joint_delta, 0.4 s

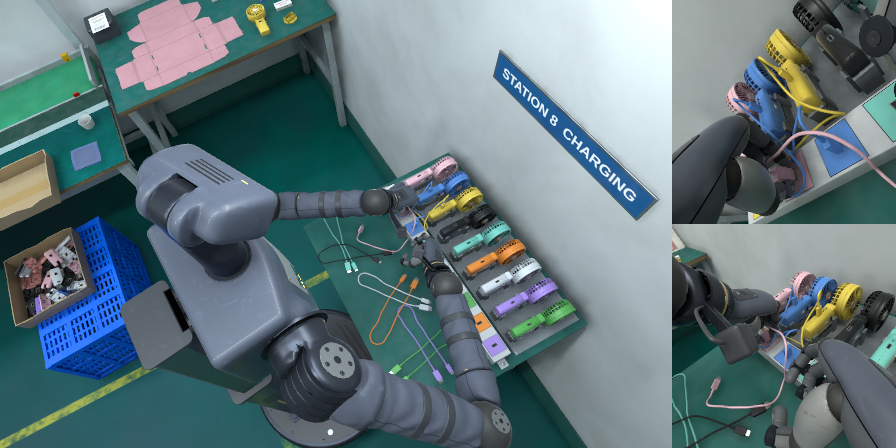R joints 45 42 -82 104 63 -25 52, 421 -1 108, -35 63 -70, 92 38 -12, 14, tips 18 26 107, 18 68 108, 7 43 74, -10 40 66, -21 39 60. L joints 15 17 -39 99 -9 -76 36, 511 133 51, 2 21 -98, -100 4 -1, 1, tips 10 -36 123, 16 -60 126, 7 -45 63, -10 -43 56, -22 -42 51. Torso joints 815. Base. Camera 118 -368 1224, 15 44 -88, 82 -55 -14

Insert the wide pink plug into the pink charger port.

R500500500501500499501500t500500500i500500500m500500500r500500500l500500500 L503500502499511494493511t506509501i499494500m500502508r500502509l501501506 B500500500
